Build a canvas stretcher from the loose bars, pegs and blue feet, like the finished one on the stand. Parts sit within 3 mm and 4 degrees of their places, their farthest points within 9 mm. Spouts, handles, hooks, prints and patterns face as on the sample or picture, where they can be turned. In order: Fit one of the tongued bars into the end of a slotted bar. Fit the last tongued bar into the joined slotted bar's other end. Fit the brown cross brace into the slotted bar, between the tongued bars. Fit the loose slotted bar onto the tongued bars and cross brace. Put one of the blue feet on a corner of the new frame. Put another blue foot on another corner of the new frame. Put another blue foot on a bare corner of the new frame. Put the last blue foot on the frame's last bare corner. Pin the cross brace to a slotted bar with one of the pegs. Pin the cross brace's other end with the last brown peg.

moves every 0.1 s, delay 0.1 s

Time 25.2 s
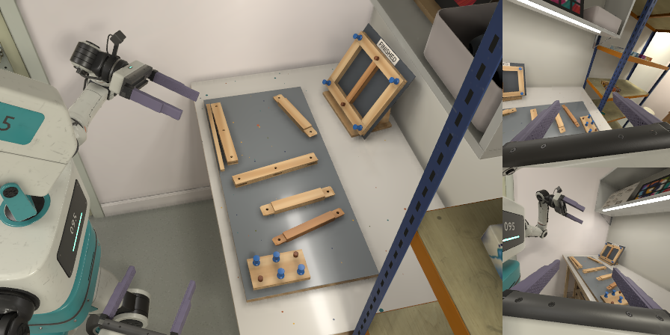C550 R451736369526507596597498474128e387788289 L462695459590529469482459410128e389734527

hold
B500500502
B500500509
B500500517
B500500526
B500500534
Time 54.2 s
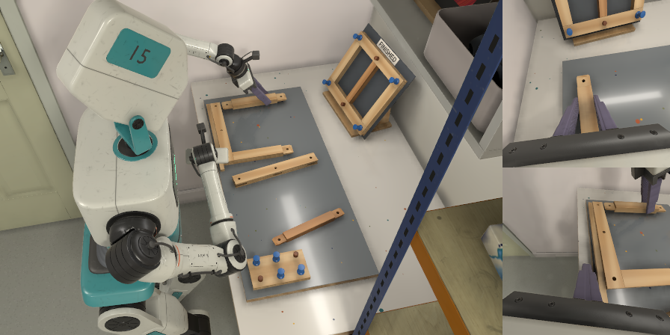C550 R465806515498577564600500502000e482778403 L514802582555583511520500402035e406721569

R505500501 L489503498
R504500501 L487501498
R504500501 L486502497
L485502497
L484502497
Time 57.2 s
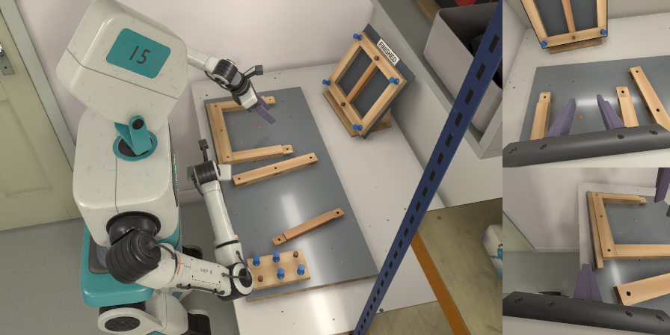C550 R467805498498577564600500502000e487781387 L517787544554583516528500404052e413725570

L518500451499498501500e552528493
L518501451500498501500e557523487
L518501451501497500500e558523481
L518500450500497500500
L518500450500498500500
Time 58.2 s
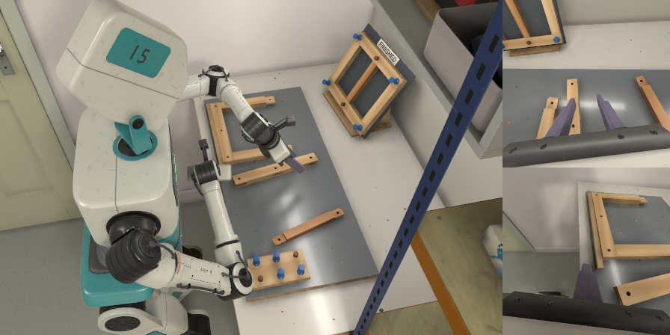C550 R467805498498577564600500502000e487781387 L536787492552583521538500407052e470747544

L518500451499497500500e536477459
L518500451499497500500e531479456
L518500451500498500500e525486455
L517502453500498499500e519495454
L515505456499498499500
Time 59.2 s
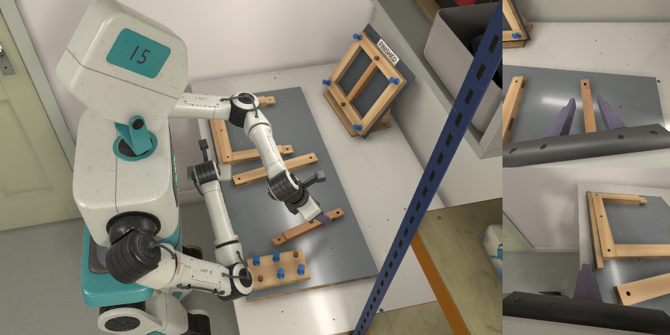C550 R467805498498577564600500502000e487781387 L552794448549583526546500411052e493738502

hold
hold
L500505500
L501510501
L502515501500500499500
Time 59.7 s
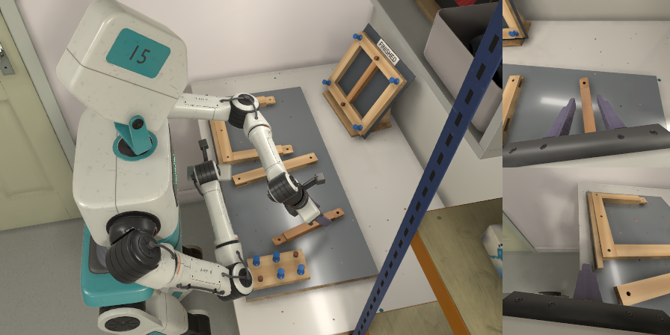C550 R467805498498577564600500502000e487781387 L552796448550583525545500411052e493739502

L503517502500500499460
L503515501500500500460
L502510501500500500460
L500505500500500500460
L500501501500500500474
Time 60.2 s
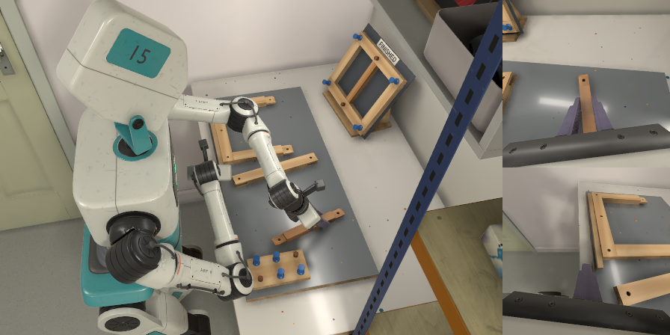C550 R467805498498577564600500502000e487781387 L553803448550583525545500411026e492743501

hold
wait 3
R500500504 L500496500
R498500509 L500489501
R496500518 L500476500
R494499525 L499468502
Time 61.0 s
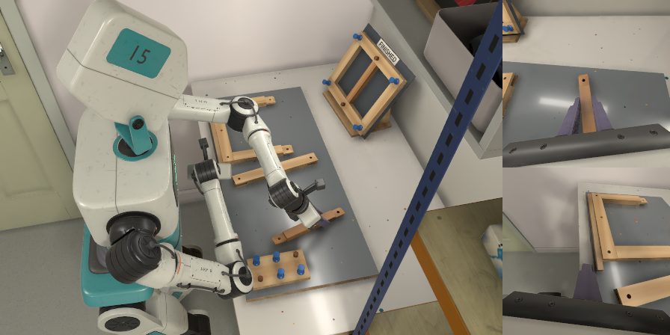C550 R467805500498577564600500502000e486781389 L553801448550583525545500411026e493742502

R494500529 L496468513500501500500
R494500528 L492473526500502500500
R495500522 L488483539500503500500
R497500513 L485492547500503501500
R499500506 L484498551501504501500
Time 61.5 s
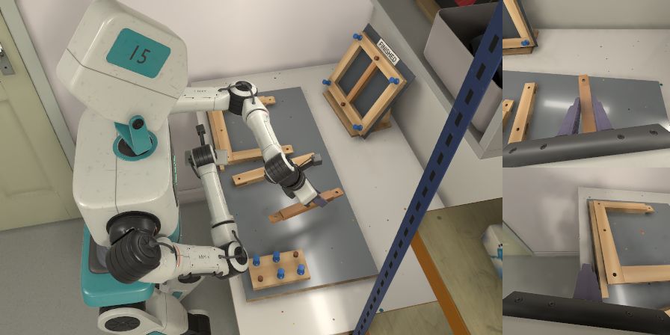C550 R464805514498577564600500502000e483778402 L550786459551582523542499409026e491736514

L484500552501504501500
L483501553500503501500
L483501553500503500500
L483500552500504500500
L484500552500504501500e455492543
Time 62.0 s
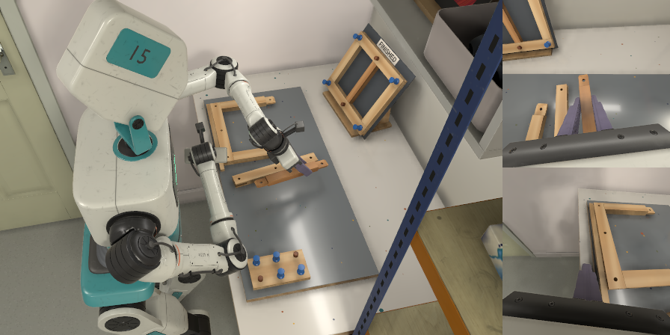C550 R464805515498577564600500502000e483778403 L541786488553583520536499407026e475735543

L484500552500503501500e452492538
L483500553500503500500e448493533
L483500553500503500500e445492529
L483500553500503500500e445490523
L484500552501504500500e445490518
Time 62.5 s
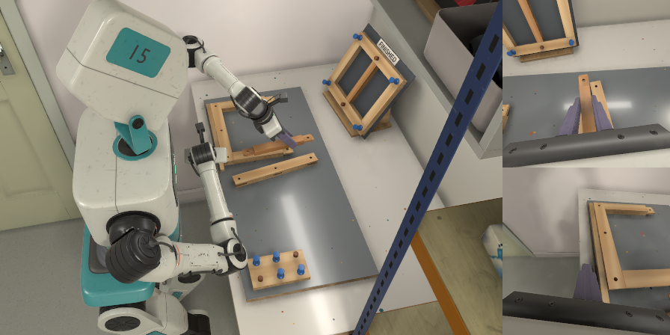C550 R464805515498577564600500502000e483778403 L532786517554583516529499404026e448731564

L484501552501504501500e447491513
L484503550500503501500e451491508
L486507546500503500500e457491505
L489515536500503500500
L492521525500502500500
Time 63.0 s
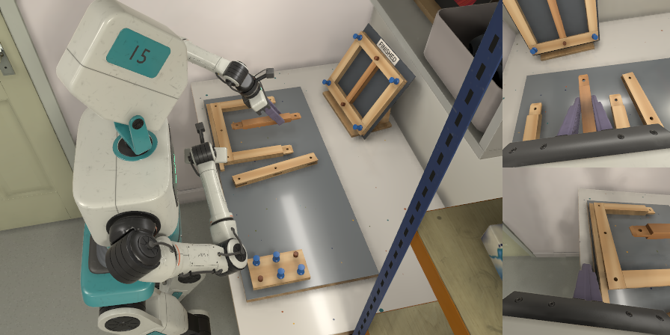C550 R463805515498577564600500502000e483778403 L524787544554583512522500402026e420726570

L495520513
L498513505
L500506500
hold
hold
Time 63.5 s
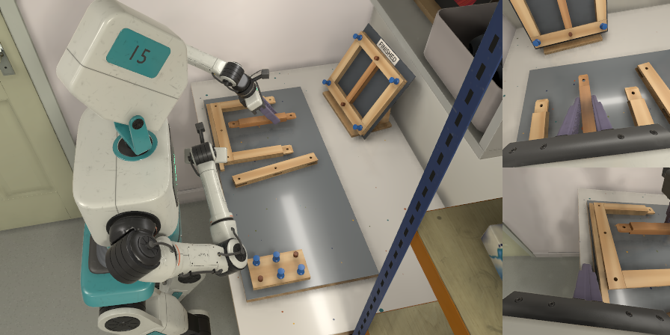C550 R464805515498577564600500502000e483778403 L521795551555583511520500402026e415726570

hold
R501501500 L499504500500501500500
R503503500 L498508500
L498513500
L498515499
R503500501 L496512499
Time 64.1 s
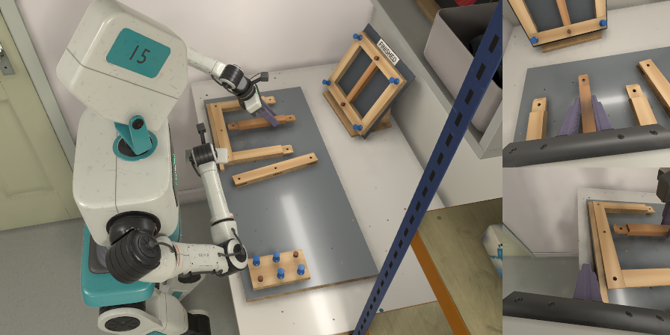C550 R464806515498577564600500502000e483778403 L521799551555583511520500402026e415726570

R505500502 L492507498
R506500501 L490503498
R505500500 L490501498499500500500
R504500500 L490502499
L489503498
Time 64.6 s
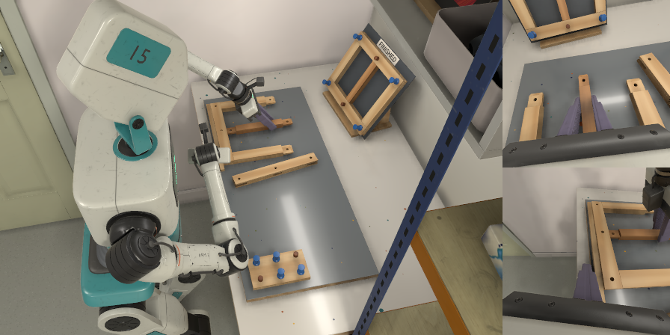C550 R466806516497577564600501503000e484777403 L518802550557582511520499402026e413726570

hold
L493502499
hold
hold
R506500500 L490502499
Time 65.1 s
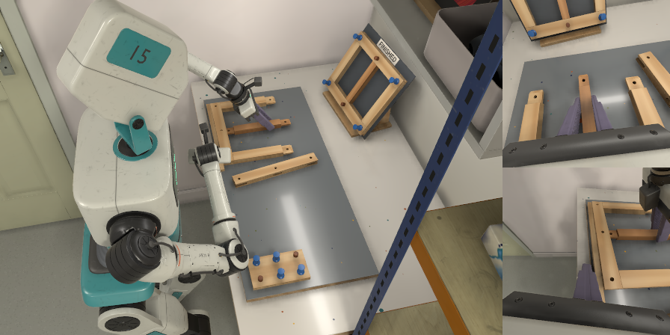C550 R466806516497577564600501503000e484777403 L517802550556582510520499402026e412725570

R507500500 L486502499
L481502498
L479502497
R508501500 L481503497
R509501500 L484503498
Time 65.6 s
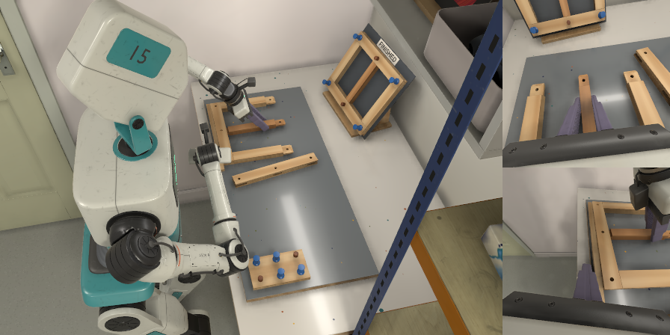C550 R466806516496577564600502504000e484777403 L512802549557582511520499402026e407724570

L488503499
R510501500
hold
hold
R512501501 L488505498
R513501501 L487505498
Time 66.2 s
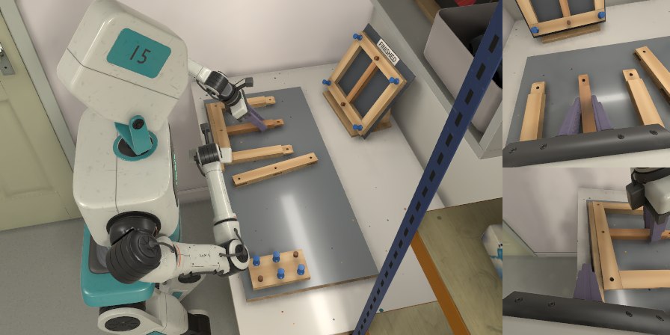C550 R466806516495577564600502505000e484777403 L510802549557581511520499402026e406723569

hold
hold
R505500500 L493504498
R498500499 L497503499500500504517
R496499499 L498500499
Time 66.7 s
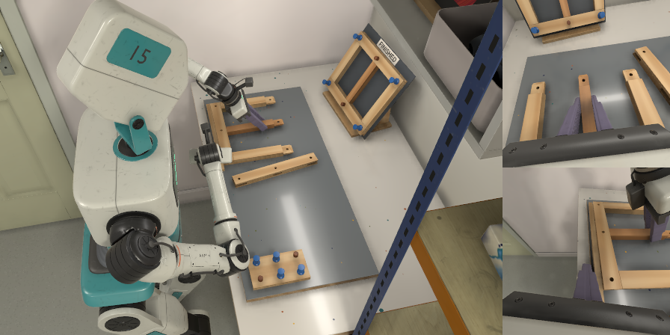C550 R466806516496577564600502505000e484777403 L510802549557582511520499402026e406723569

hold
L500499500
L501500501
L500495500
L501489501
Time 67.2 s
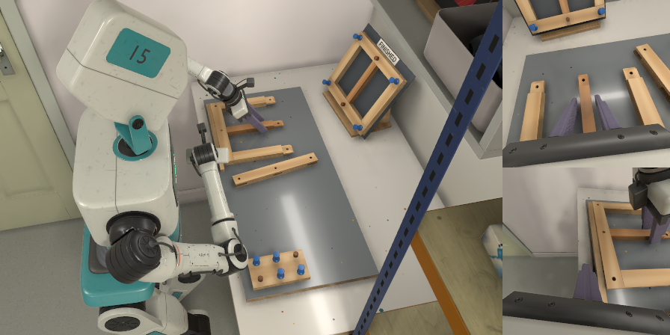C550 R465806516498577564600500502000e483778403 L510802549555583511520500402043e407723569

L507484502499500504500
L515481504498500509460
L525487505497500513460
L530496505497500515460
L526500503498500512467
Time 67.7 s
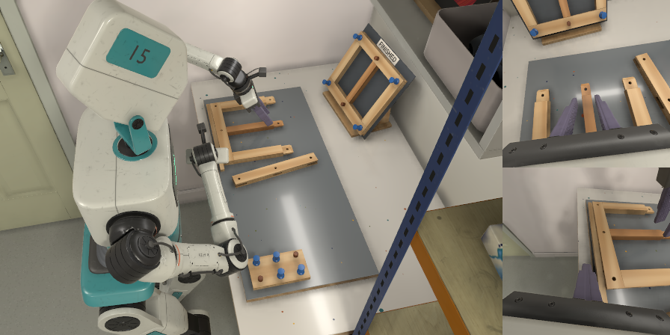C550 R465806516498577564600500502000e483778403 L516795551545589509520499402033e416726570

L518501503499500507500
L509500502
hold
hold
hold
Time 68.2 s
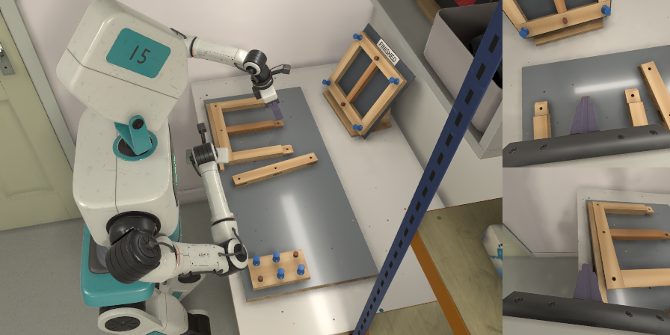C550 R465806516498577564600500502000e483778403 L525795552533594506520500402000e430729569

hold
hold
L499506501
L497512501
R499500501 L497515501
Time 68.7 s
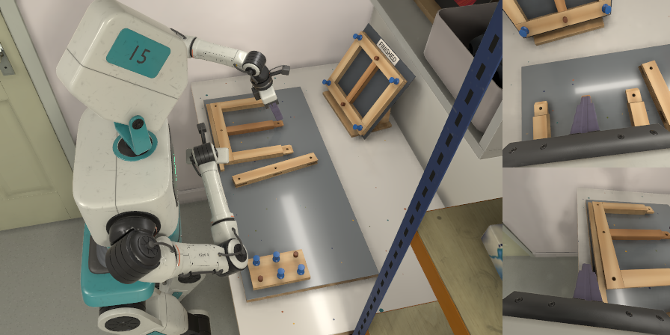C550 R465806516498577564600500502000e483778403 L524796552534594507520500402000e430729569

R500500501 L497514500
R504500501 L495509499
R508501501 L492504499
R507501501 L492505499
R506501501500500499500
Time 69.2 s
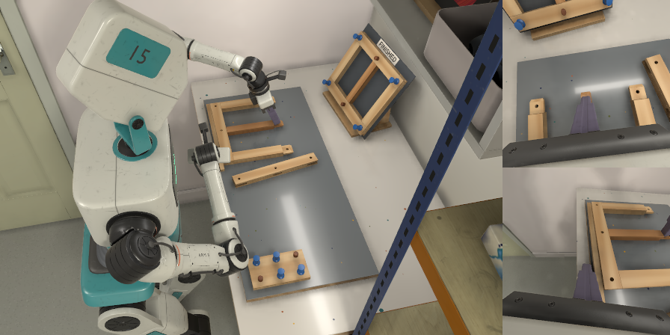C550 R466806516498577564600501503000e484777403 L522800552535593507520500402000e428730569

hold
hold
R501501500 L499503500
R497500498 L503500501
R496500494 L503496501500500502500
R497500488 L502489500
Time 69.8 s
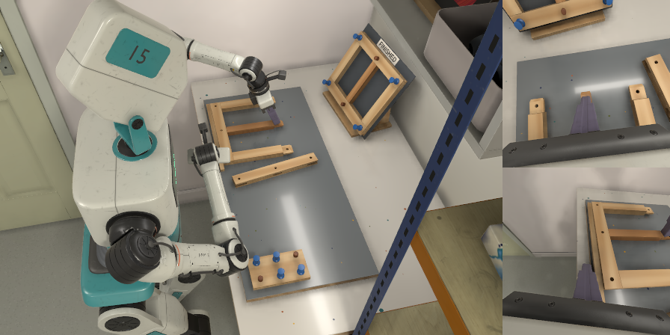C550 R466806516498577564600500503000e484777403 L522800552534594507520500402000e428730569

R502500477e502507480 L501478497501500499500e500492501
R505499467 L501472491501499498540
R507499462 L502475476501497496540
R507499464 L504483462501496495540
R506499473 L504491453502496494540
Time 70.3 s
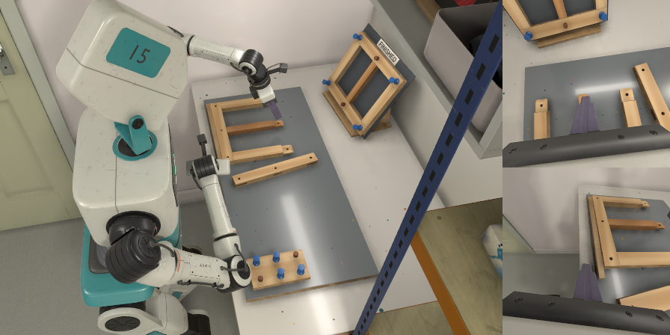C550 R466805504499576564600499503000e486781390 L523791549536593508521501402000e429727569

R504500483 L504497450502496494540
R501501492 L504500448501496494537
L505500448501496494500e537507488
R500500500 L504502450502496494500e541507484
L504505453502496495500
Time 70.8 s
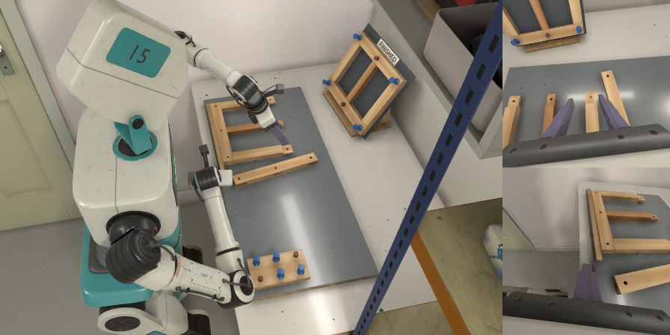C550 R468805493499576564600500503000e487781382 L526787520546587515530500404060e444731565

L503512461501497495500
L502516472500498496500
L501515485500499498500
L501511495500499499500
L500507499
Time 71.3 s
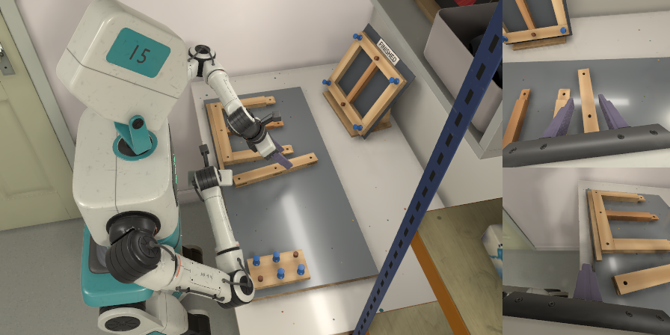C550 R468805493499577564600500503000e487781382 L527793501552583519535500406060e460737556

hold
hold
hold
L501503501
L502508501
L503514501
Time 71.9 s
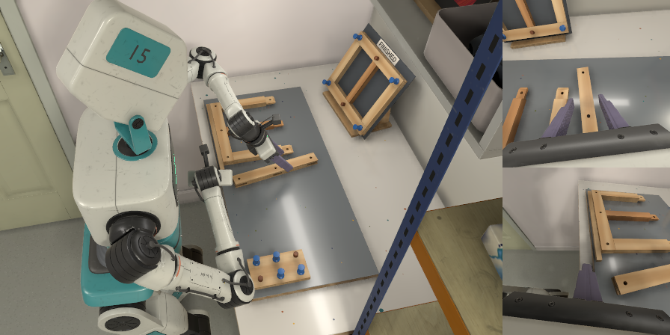C550 R468805493499577564600500503000e487781382 L527795501552583519535500406060e460738556

L503517501500500500460
L503514501501500500460
L502509501500500500460
L501504500
L500501500500500500460
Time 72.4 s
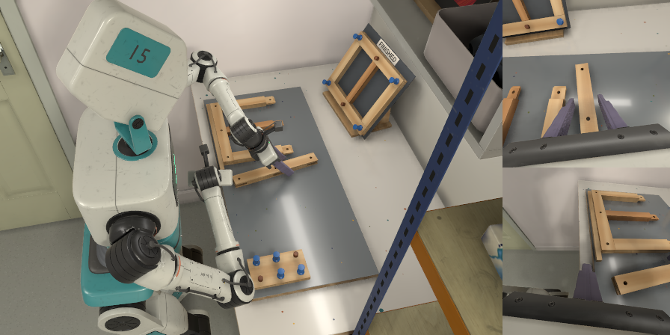C550 R468805493499577564600500503000e487781382 L529802502552583520535500406046e460741555

L500500500500501500490
L500500500500500500490
L500500500500500500490
hold
hold
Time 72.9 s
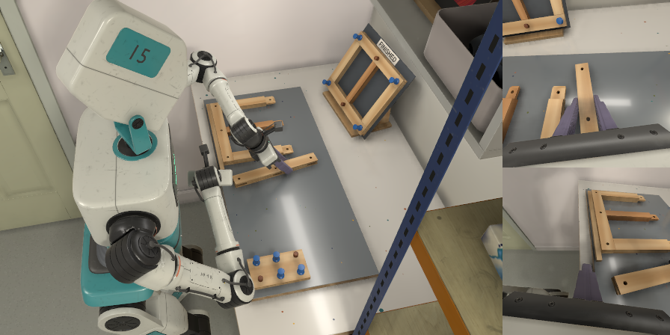C550 R468805493499577564600500503000e487781382 L529802502552583520535500406036e459741555

hold
R499500505 L500496500
R498500512 L500490501
R495500523 L500480502500497500500e505488500
R493500532 L500475504500494500500
R492500537 L501478513500489500500
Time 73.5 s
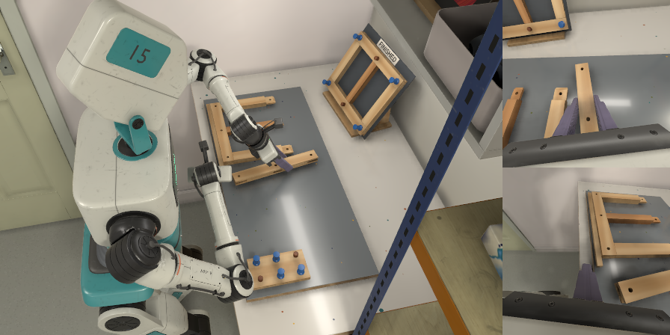C550 R468805497499577564600500503000e487781388 L529799502552583520535500406036e460739556

R493500536 L501485522500484500500
R494499527 L502491527500482500500
R496499517 L502495528500482500500
R498500508 L502497529501482500500
R500500502 L501499529501482500500
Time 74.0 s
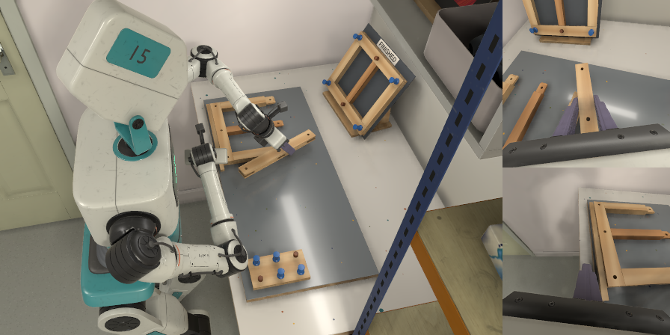C550 R464805515498577564600500503000e483778403 L530790513544583534561500421036e461736556

L501500529500482500500
L501500529500482500500
L501500529500482500500
L502500528500482500500
L502499528500482500500
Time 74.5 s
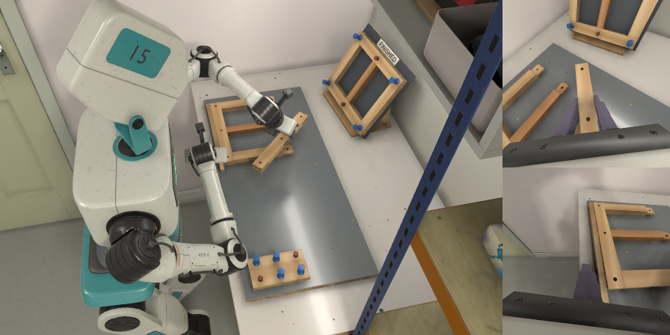C550 R464805515499577564600500503000e483778403 L530790528532583546582500443036e461736555

L501499528501482500500
L501500528501482500500
L502500528500482500500e504496498
L502500529500483499500
L502500529500483499500
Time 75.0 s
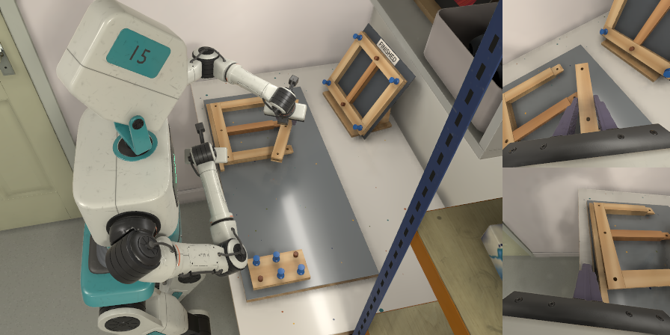C550 R464805515499577564600500503000e483778403 L531790545511583554598501478036e463736554

L501502528500482500500
L501503527501482500500
L501505526501484500500
L502508522500486499500
L501510513500491499500
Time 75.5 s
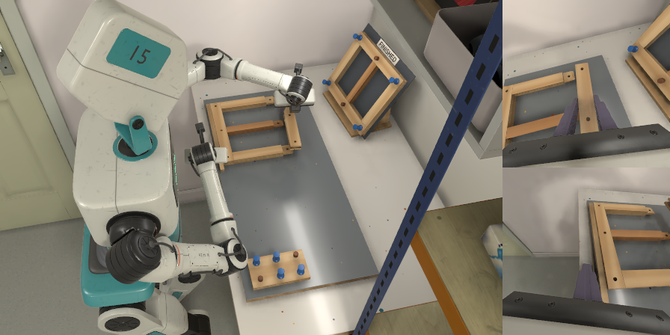C550 R464805515499577564600500503000e483778403 L532792561493583555599501512036e467736551

L500509505
L500505501
L500501500500500500500
hold
hold
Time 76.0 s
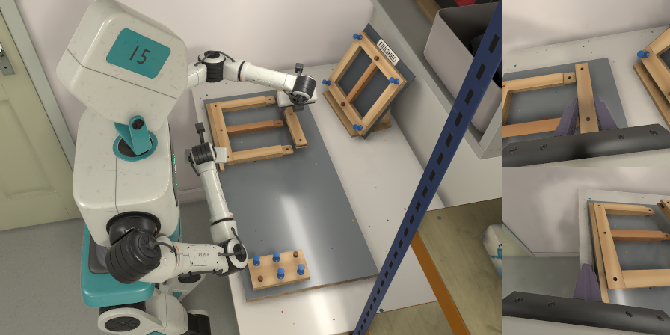C550 R464805515499577564600500503000e483778403 L532796564489583555598500520036e468737550

R501501500 L500504500
R502503501 L499509499
L499513499
R501501500 L499515499
R503500500 L496512499
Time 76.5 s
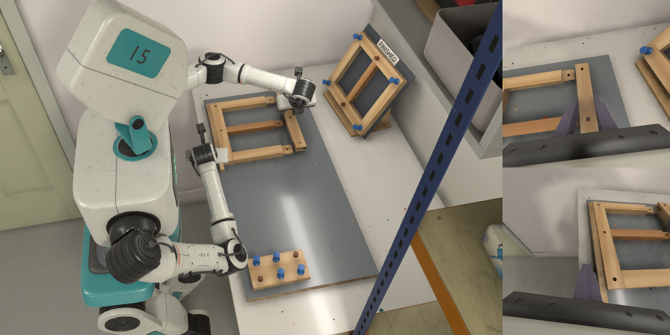C550 R464806516499577564600500503000e483778403 L532799564489583555598500520036e468739550

R506499501 L492506499
R506500501 L490502498500499500500
R504500501 L489501498
L491500498
R504501501500501500500 L492500500
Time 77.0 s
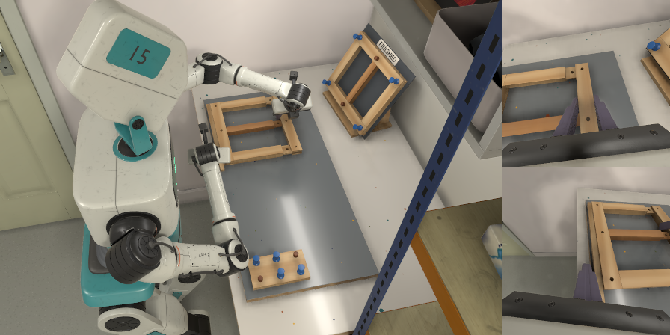C550 R466806516498577564600500503000e484777403 L529802563490583555598499520036e465740552

L493501500
L493501501
hold
hold
R505501501 L491500502
R506501501 L486500501500499502500
